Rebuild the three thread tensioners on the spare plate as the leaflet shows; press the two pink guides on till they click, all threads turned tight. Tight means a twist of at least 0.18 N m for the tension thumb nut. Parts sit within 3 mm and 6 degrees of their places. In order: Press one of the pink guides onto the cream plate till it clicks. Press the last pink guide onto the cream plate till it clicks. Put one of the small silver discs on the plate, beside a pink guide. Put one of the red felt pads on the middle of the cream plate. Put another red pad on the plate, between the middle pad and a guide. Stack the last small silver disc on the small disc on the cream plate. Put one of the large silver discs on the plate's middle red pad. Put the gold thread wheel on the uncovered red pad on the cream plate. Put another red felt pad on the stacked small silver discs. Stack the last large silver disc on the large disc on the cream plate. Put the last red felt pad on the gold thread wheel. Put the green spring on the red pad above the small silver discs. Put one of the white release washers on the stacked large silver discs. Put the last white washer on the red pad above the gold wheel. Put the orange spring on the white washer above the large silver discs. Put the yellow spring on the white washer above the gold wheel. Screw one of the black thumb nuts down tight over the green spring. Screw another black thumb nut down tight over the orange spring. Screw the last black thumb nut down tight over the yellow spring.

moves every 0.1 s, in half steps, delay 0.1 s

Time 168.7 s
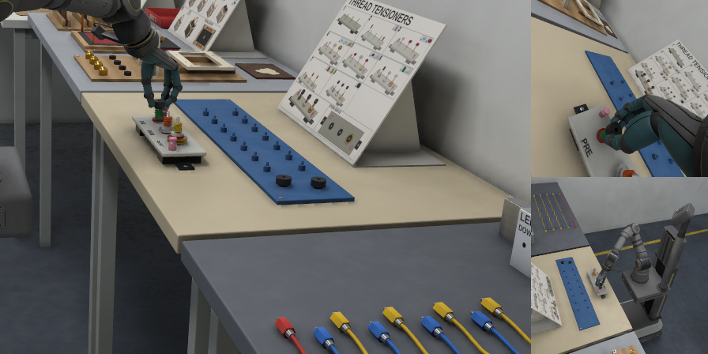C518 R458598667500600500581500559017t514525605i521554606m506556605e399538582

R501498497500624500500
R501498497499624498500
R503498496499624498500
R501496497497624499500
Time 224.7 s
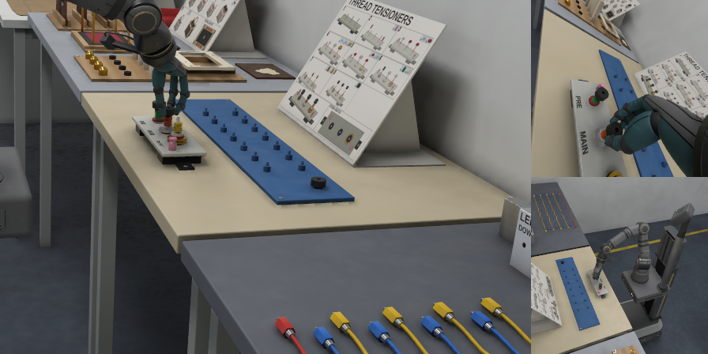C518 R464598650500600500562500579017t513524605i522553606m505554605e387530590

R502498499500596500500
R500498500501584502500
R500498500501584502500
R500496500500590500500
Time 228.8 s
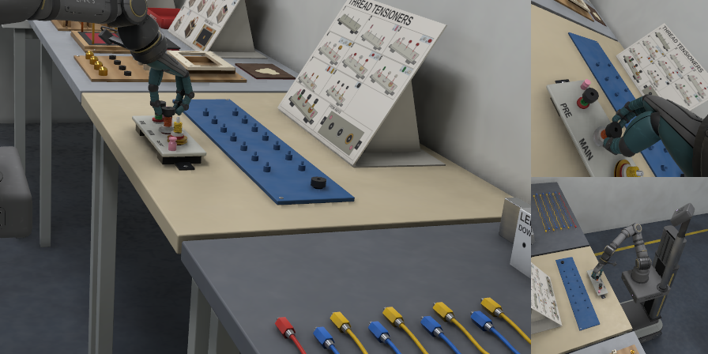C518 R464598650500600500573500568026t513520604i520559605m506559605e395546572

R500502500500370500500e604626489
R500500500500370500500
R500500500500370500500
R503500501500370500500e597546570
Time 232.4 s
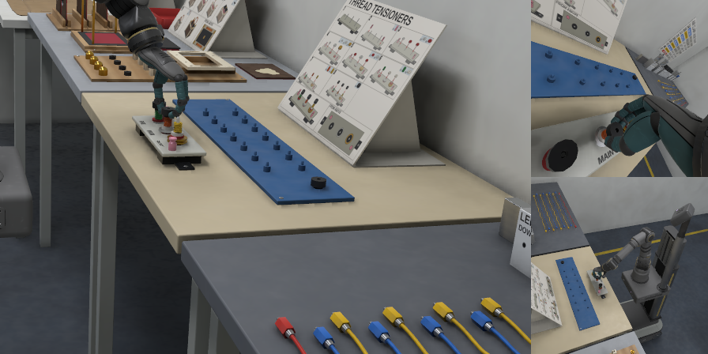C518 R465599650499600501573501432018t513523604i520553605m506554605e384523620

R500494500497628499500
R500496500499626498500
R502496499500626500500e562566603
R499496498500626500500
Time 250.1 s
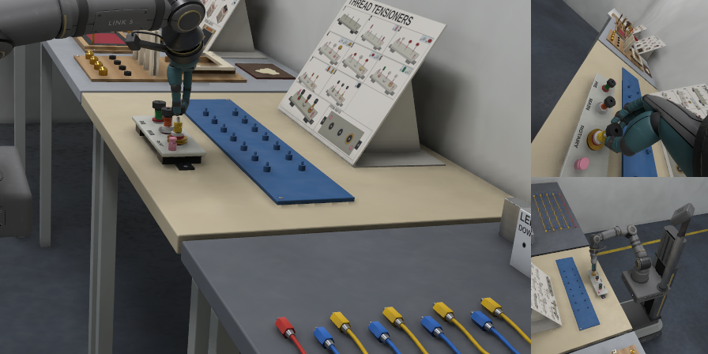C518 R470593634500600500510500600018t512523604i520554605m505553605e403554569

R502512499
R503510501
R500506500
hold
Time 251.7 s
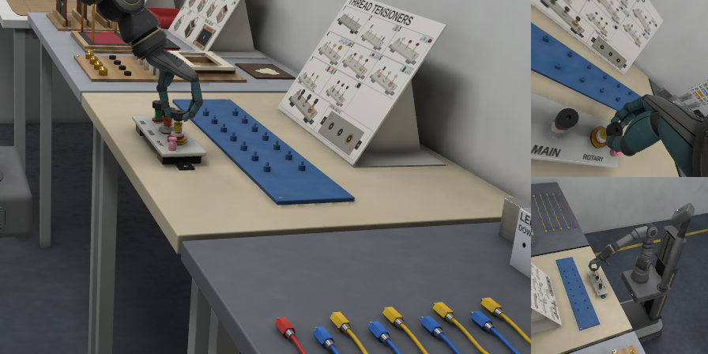C518 R470595634499600501598501481018t512524604i520554605m505554605e375524604

R500502500498624501500
R500502500498624501500
R500500500497624499500e546514656
R500500500497626499500
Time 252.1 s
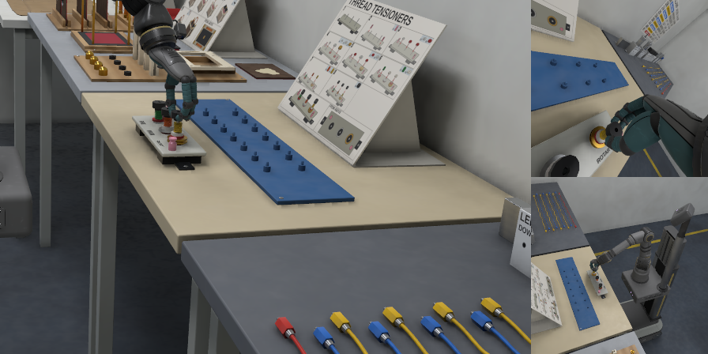C518 R470595634499600501556501417018t513523604i520554605m505553605e385523619

R499498503497624499500e555552653
R501500502500624500500
R501500502501622502500e586566580
R501500502501622502500
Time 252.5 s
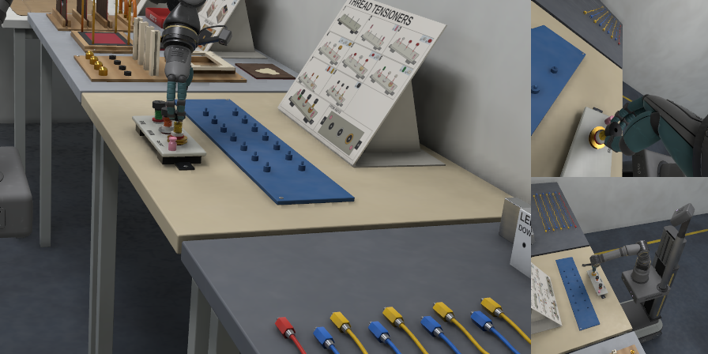C518 R470595634501600500480500402018t513523604i520554605m505553605e395530646

R501502502501620502500e588560524
R501500502500588500500
R500500500500546500500
hold
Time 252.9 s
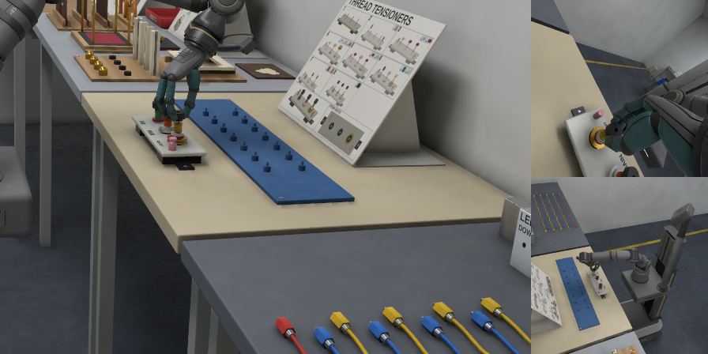C518 R470595634500600500424500435018t513523604i520554605m505553605e410541653

hold
hold
Rt500510498i499495499m500495499
R502500499501490502500t500502500i500499500m500499500
R502500499500452500500t500499500i500501500m500501500
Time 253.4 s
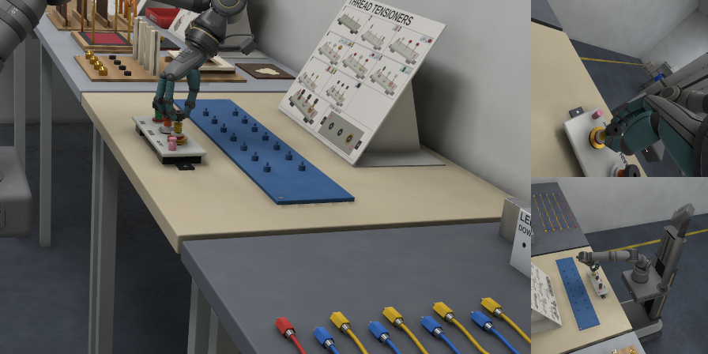C518 R470595634500600500422500437019t513523604i520554605m505553605e411542653

R502502499500410500500t500499500i500501500e435468508
R500500500500382500500t500498500i500502500m500502500
R502500499500372500500t500498500i500502500m500502500e403436461
R501498497500370500500m500503500
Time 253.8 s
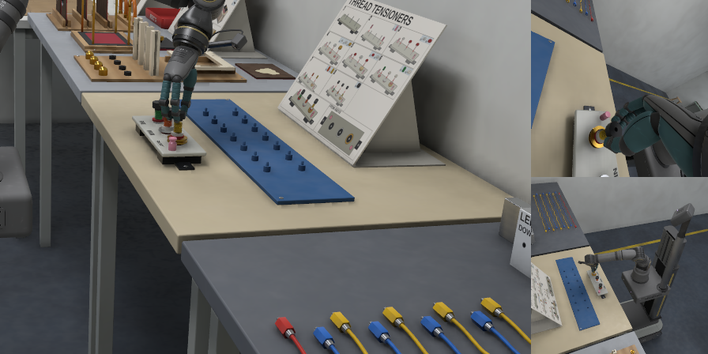C518 R470595634500600500467500406023t513521605i521557606m505555605e401537654

R501498497499370498500e420428374
R501500497499374498500i500501500m500502500
R502504499500376500500e478466283
R503506501501376502500
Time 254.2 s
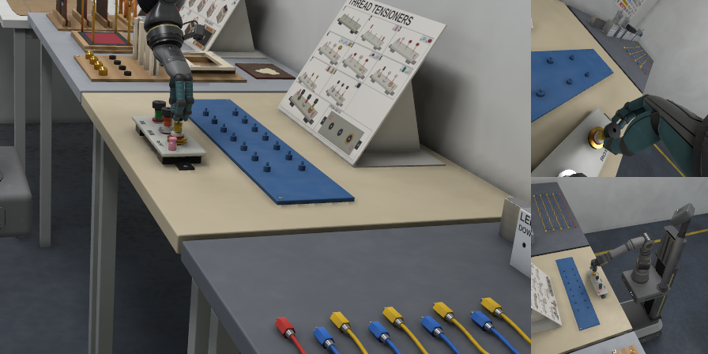C518 R470595634500600500546500411026t513520605i521558606m505558605e386524634

R504502503500374500500i499500500
R503498501501374497500e490556313
R502498499501372497500
R502498499502372499500e495588358
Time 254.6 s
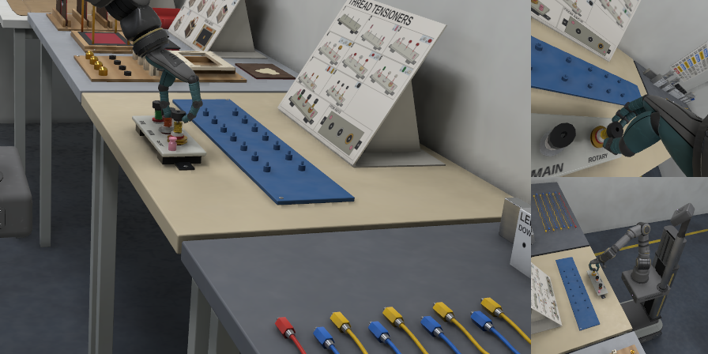C518 R470595634500600500596500472026t513520605i520558606m505559605e386528594

R502498499502372499500
R502498499500372500500
R502500499500372500500
R502502499500370500500
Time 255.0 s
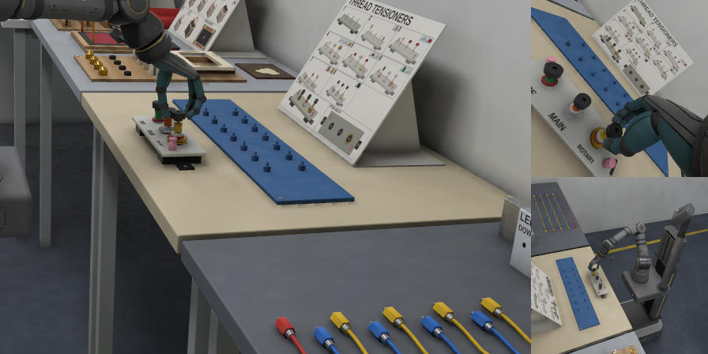C518 R470595634500600500586500551026t513520605i520558606m505559605e388547570

R502502499500370500500e599624474
R502502499500370500500
R503502501500370500500
R501502502500370500500e610544555
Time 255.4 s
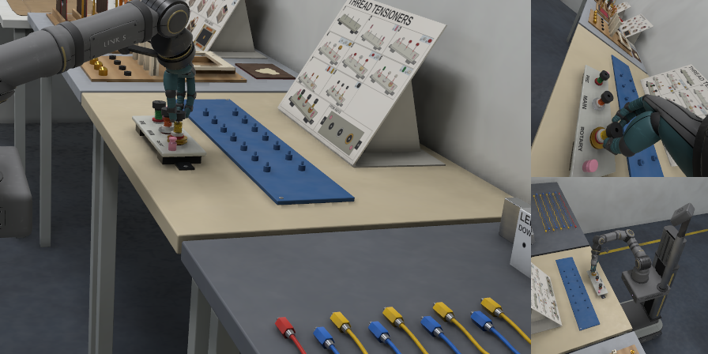C518 R470595634500600500522500598026t513520605i520558606m505559605e405570562

R501500502498370501500
R500500500498370501500e592496582
R500498500497372499500t500502500i500497500m500498500e572458587
R500496500499408498500t500506500i500494500m500495500e541450565
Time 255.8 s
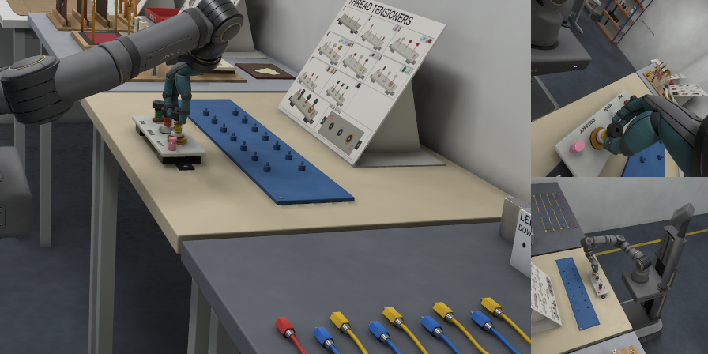C518 R470596634500600501443499582026t513520605i520558606m505559605e423575574

Ri500494500m500495500
Rt499500500i500494500m500495500e499472512
R499496498497504499500i500499499m500494499
R501496497498540501500t500507498i500495498m500498499
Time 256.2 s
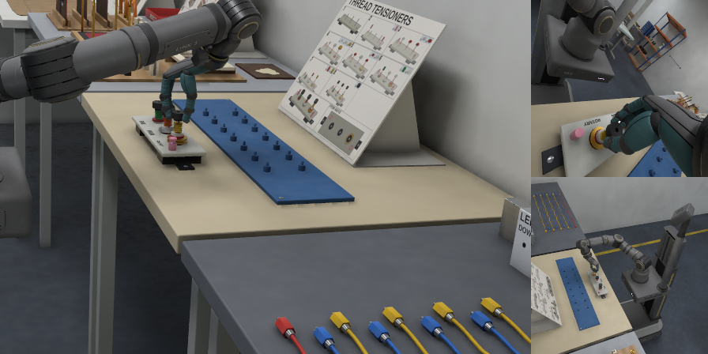C518 R470595634500600501421499561021t513520605i520554606m505553606e428569582

R501498497498582501500t501515497i499493498m500497498
R501498497500616500500t502520494i499490497m500494496
R499496498500628500500i498490497m500492496
R500496500500630500500t504518495
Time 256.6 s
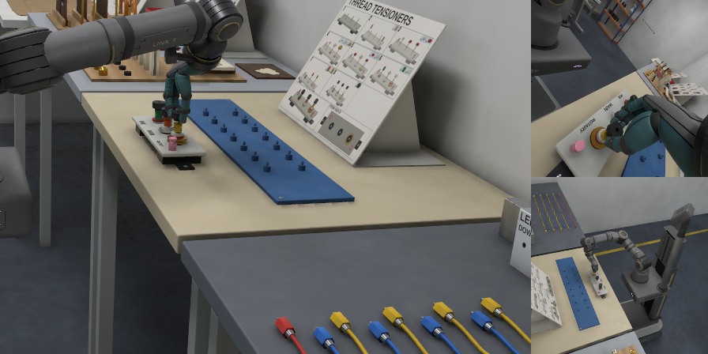C518 R470596634500600500461500592018t511523604i521553606m505554605e420565574

R500496500500630500500
R500496500502632499500t505517495e376416497
R500496500502632499500i498489497m499492497
R500494500502630499500
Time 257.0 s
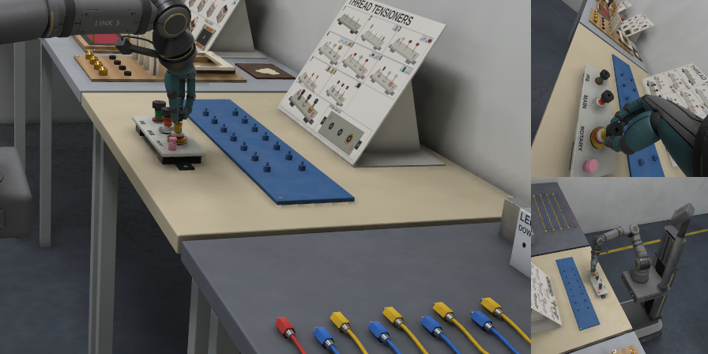C518 R470596634500600499541501591018t512523605i520554606m506554605e398553568

R498494501502630499500e395376618
R498494501502630499500
R498498501500630500500
R499500503500628500500e477444634
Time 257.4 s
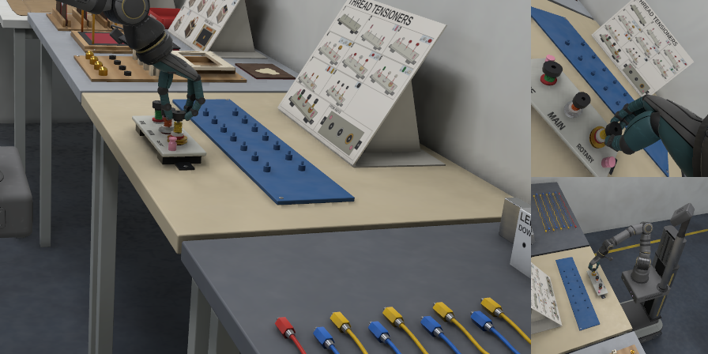C518 R470595634500600500595500532018t513524605i520554606m505554605e379531586

R499500503500626500500e515472593
R501498502500626500500e542484571
R501498502499628498500e556488586
R501498502497630499500
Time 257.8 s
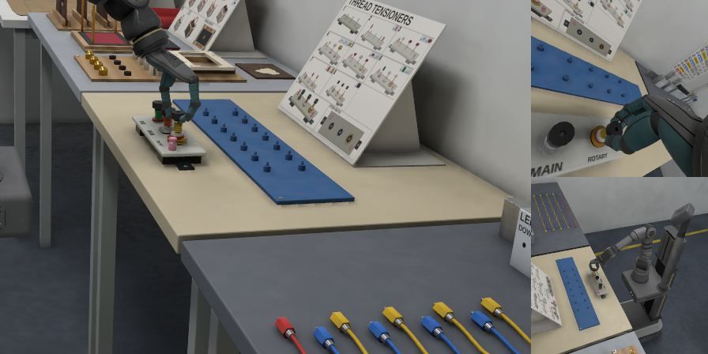C518 R470596634499600501589502455017t513524605i520554606m505553605e379524607

R501496502497632499500
R501496502497632499500
R503496501497630499500
R503496501499630498500
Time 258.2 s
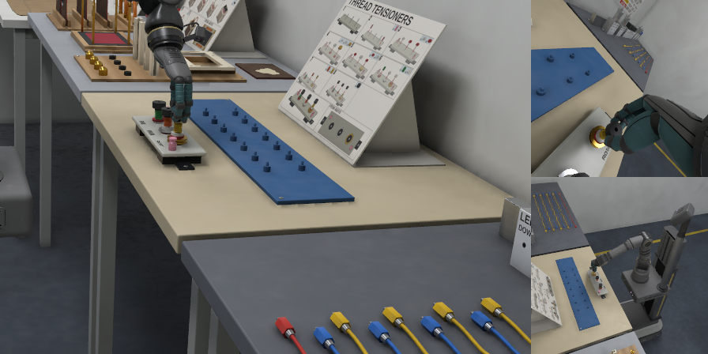C518 R470595634500600500527500404017t513523605i520554606m505553605e388524631

R502498499500630500500
R502498499500630500500
R502498499500628500500
R502498499500596500500
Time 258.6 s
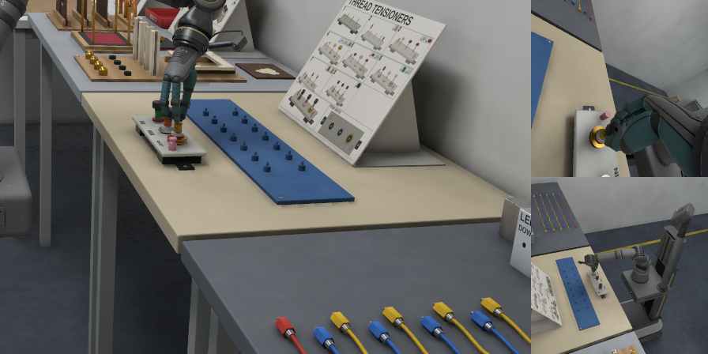C518 R470596634500600500448500415017t513524605i520554606m505553605e402536652

R502496499501554502500
hold
hold
hold
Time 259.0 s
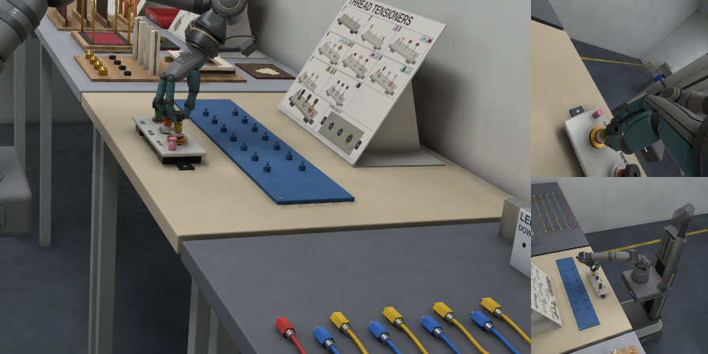C518 R470596634500600500422500437017t513524605i520554606m505553605e411543654

Rt502511497i499492497m500495498
R501498497499492498500t501503500i500498500m500499500
R501498497499452498500t500499500i500501500m500501500e467476496
R501498497500410500500t500499500i499501500m500501500
R502498499500380500500t500498500i499502500m500502500e413440474
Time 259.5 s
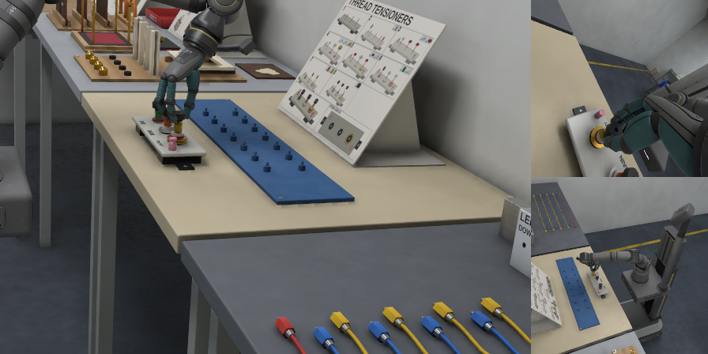C518 R470595634500600500434500425021t513522605i521556607m505554606e409542654

R502498499500372500500t500498500i500502500m500502500
R502500499499370498500t500496499i500504499m500504499e411428414
R499500498499372498500t500498499
R499500498499372498500t500499500m500502500
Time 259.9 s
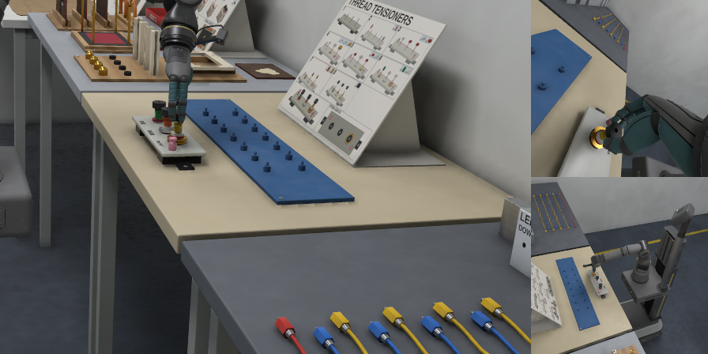C518 R470595634500600500509500400027t513519605i520559606m505558605e393530646

R500502500500370500500t500501500i500501500e469470297
R503506501500370500500i500499500
R503500501500372500500
R502498499502372499500e484552323
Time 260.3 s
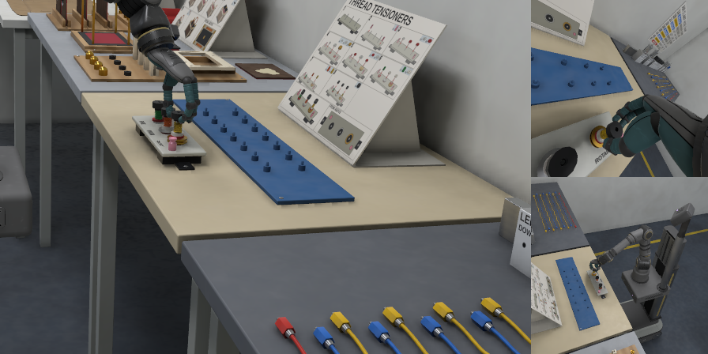C518 R470596634499600500579501439028t513519604i520560606m505559605e385523612

R502498499502372499500i500499500
R501498497501372497500
R502498499501372497500
R502500499500372500500
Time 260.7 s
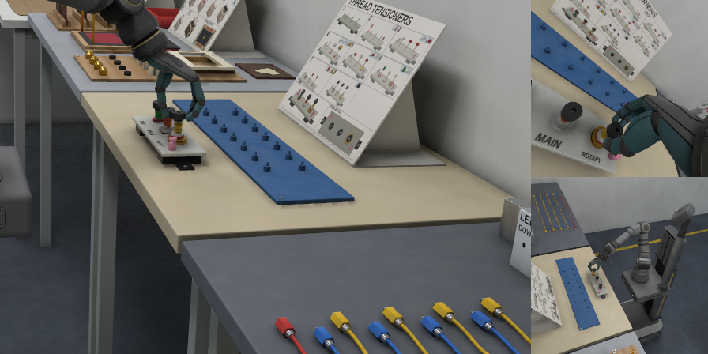C518 R470595634500600500599500516027t513519604i520559606m505559605e384535581

R504502498500372500500
R502502499500370500500
R502502499500370500500e602622476
R500502500500370500500
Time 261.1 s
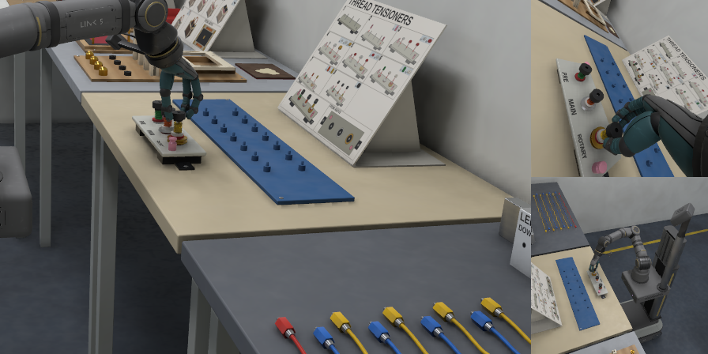C518 R470595634500600500556500583027t513520604i520559606m505559605e396559563

R503500501500370500500
R501500502500370500500e608542556
R501498502498370501500
R500500500497370499500e587490582
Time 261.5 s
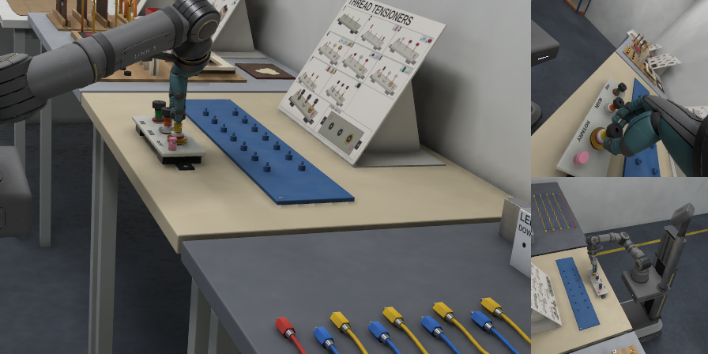C518 R470596634500600501477499597027t513520604i520559606m505559605e415574567

R500498500497378499500t499502500i500496500m500497500e566456584
R500496500499416498500t499505500i500494500m500495500e534448559
Ri500494500
R501494497497492499500t500499500i500494500m501495500e498476510
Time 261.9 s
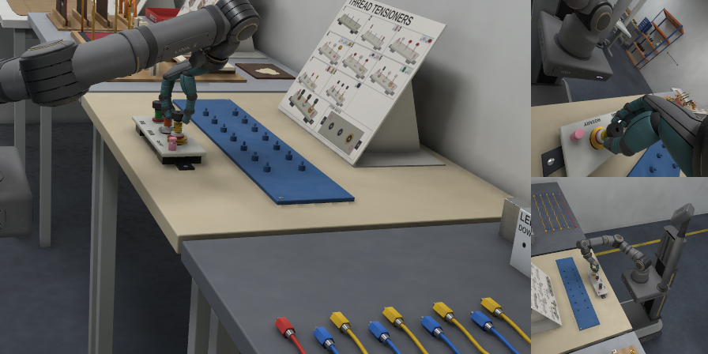C518 R470596634500600501421499562021t513521605i520555606m505555605e428570581

R501496497498510501500i500498499m501495500
R502496499498548501500t500503500i500496499m500499500
R501498497500592500500t500510498i499494498m499497498
R501498497499620498500t501516496i498491497m499494497
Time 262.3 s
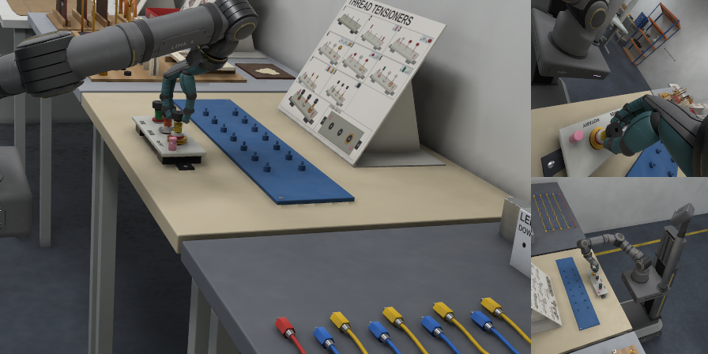C518 R470596634500600500432500573020t512521605i521553606m506554606e426567580

R499496498500630500500t503518495i498489497m500492497
R500496500500630500500m500492497
R499496498500632500500
R499496498502632499500
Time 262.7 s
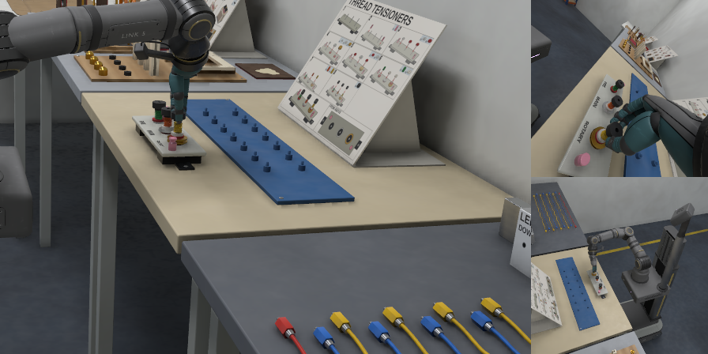C518 R470596634500600499505501600017t511523605i521553606m505553605e408559569

R499496498502632499500
R499494498502630499500
R500494500502630499500e399382625
R500494500502630499500
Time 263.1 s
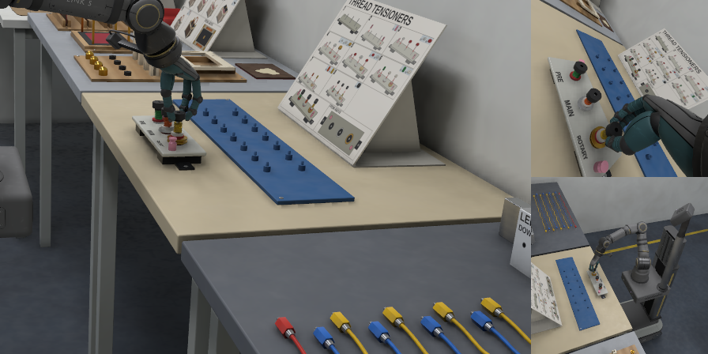C518 R470595634500600500577500564017t511523605i521553606m505553606e386540575

R498498501500630500500
R499502503501628502500t504515495i497488495e486452625
R499500503500626500500e521476583
R501498502499628498500e547486568
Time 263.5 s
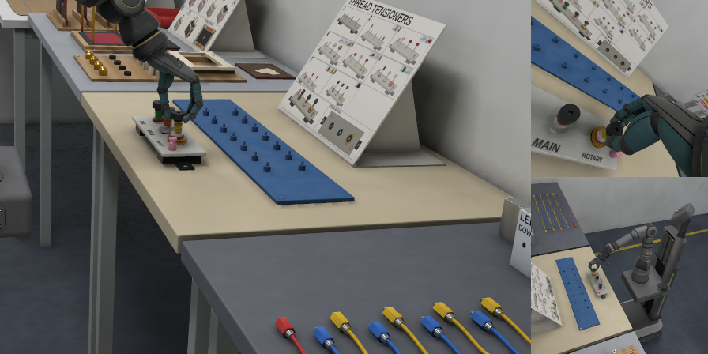C518 R470596634499600500599501489017t512524604i521554606m505554606e376525602

R501498502497630499500
R501498502497630499500
R500496500497630499500e545512659
R501496502499630498500
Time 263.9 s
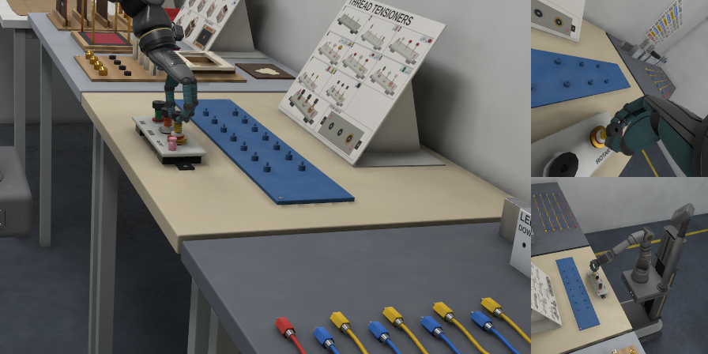C518 R470596634499600501560501420017t512523604i520553605m505552605e384523618

R501494502499630498500e555550658
R501496502499630498500
R501496502498628501500e589568586
R503496501498628501500
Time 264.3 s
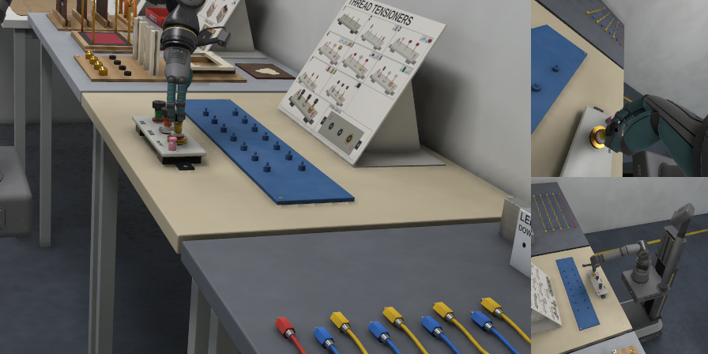C518 R470596634500600500482501402017t513523604i520553605m505552605e394530646

R503498501500624500500e593562521
R502498499500590500500
R502496499501546502500
hold
